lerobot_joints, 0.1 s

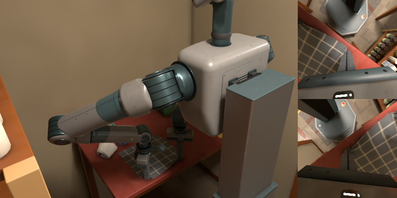R joints 60 12 -120 120 -134 78 -13, 284 -8 15, 0 0 -100, 71 71 0, 2. L joints 59 43 -124 133 -147 72 -29, 276 210 15, 0 0 -100, -70 71 0, 2. Torso joints 874. Base. Camera -520 660 980, 73 -46 -50, -56 -82 -7
{"right_j1.pos": 60.3, "right_j2.pos": 11.7, "right_j3.pos": -119.9, "right_j4.pos": 120.4, "right_j5.pos": -134.2, "right_j6.pos": 78.2, "right_j7.pos": -13.4, "right_grip.pos": 1, "left_j1.pos": 59.2, "left_j2.pos": 43.1, "left_j3.pos": -123.5, "left_j4.pos": 132.8, "left_j5.pos": -146.7, "left_j6.pos": 72.2, "left_j7.pos": -28.7, "left_grip.pos": 1, "t1.pos": 874.3, "forward.pos": 0.0, "left.pos": 0.0, "turn_left.pos": 0.0}

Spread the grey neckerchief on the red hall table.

{"right_j1.pos": 60.1, "right_j2.pos": 12.0, "right_j3.pos": -120.1, "right_j4.pos": 121.0, "right_j5.pos": -134.5, "right_j6.pos": 78.5, "right_j7.pos": -13.1, "right_grip.pos": 13, "left_j1.pos": 59.1, "left_j2.pos": 43.6, "left_j3.pos": -123.7, "left_j4.pos": 133.1, "left_j5.pos": -147.1, "left_j6.pos": 72.1, "left_j7.pos": -28.7, "left_grip.pos": 13, "t1.pos": 874.3, "forward.pos": 0.0, "left.pos": 0.0, "turn_left.pos": 0.0}
